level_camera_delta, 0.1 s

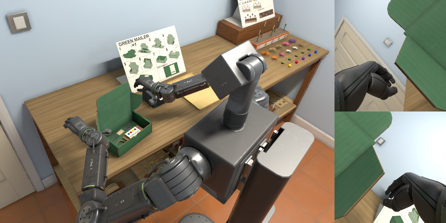R -111 832 1089, -54 72 44, -56 -69 46, 9, tips 13 28 104, 18 50 106, 4 50 105, -11 51 103, -23 52 92. L -359 831 799, -52 72 46, 54 70 -48, 8, tips 13 -29 104, 18 -50 105, 3 -50 105, -10 -51 102, -23 -52 92. Base. Camera 1770, 4 67 74, 100 -5 0

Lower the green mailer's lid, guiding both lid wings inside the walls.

R499498500500501501499t500501500i500499500m500500500l500501500 L501499499500500500501t500501500i500500500m500500500r500500500l500500500 B500500500
